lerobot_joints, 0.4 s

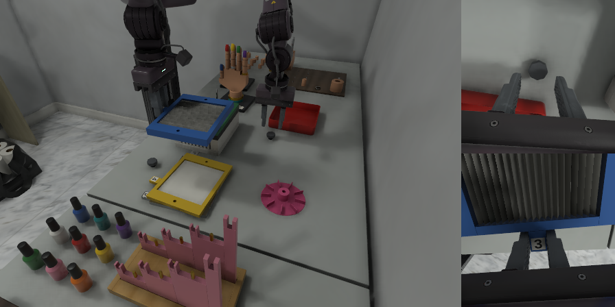R joints 100 42 -117 95 -70 6 106, 502 -223 173, -1 0 -100, 59 -81 -1, 19. L joints 85 8 -123 54 -58 14 92, 582 100 59, 0 0 -100, -77 -63 0, 42. Torso joints 820. Base. Camera 1091 -424 495, -64 46 -61, 58 82 0
{"right_j1.pos": 100.5, "right_j2.pos": 41.8, "right_j3.pos": -116.7, "right_j4.pos": 95.0, "right_j5.pos": -69.7, "right_j6.pos": 6.2, "right_j7.pos": 106.1, "right_grip.pos": 17, "left_j1.pos": 84.8, "left_j2.pos": 7.6, "left_j3.pos": -123.4, "left_j4.pos": 54.4, "left_j5.pos": -58.0, "left_j6.pos": 14.2, "left_j7.pos": 91.9, "left_grip.pos": 38, "t1.pos": 820.4, "forward.pos": 0.0, "left.pos": 0.0, "turn_left.pos": 0.0}

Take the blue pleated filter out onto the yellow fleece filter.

{"right_j1.pos": 95.1, "right_j2.pos": 38.1, "right_j3.pos": -119.2, "right_j4.pos": 76.6, "right_j5.pos": -65.2, "right_j6.pos": 9.4, "right_j7.pos": 92.3, "right_grip.pos": 0, "left_j1.pos": 84.8, "left_j2.pos": 7.7, "left_j3.pos": -123.4, "left_j4.pos": 54.6, "left_j5.pos": -58.0, "left_j6.pos": 14.2, "left_j7.pos": 91.9, "left_grip.pos": 38, "t1.pos": 820.4, "forward.pos": 0.0, "left.pos": -0.2, "turn_left.pos": 0.0}
